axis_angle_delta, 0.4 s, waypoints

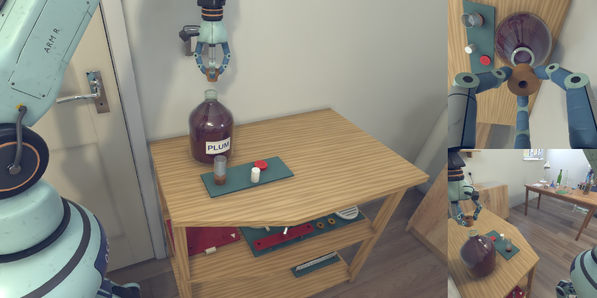R 465 334 314, 0 0 -100, 34 94 0, 34, tips 0 -24 146, 22 13 146, -22 14 146. Base. Camera 186 -448 628, 31 74 -59, 93 -37 2

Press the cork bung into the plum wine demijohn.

position: -0.4 -0.1 -3.4; rotation: 0.52 0.85 -0.01 0.5; gripper: 2.0; thumb: 0.0 3.2 -1.8; index: -3.9 -2.3 -3.0; middle: 3.8 -2.4 -2.9
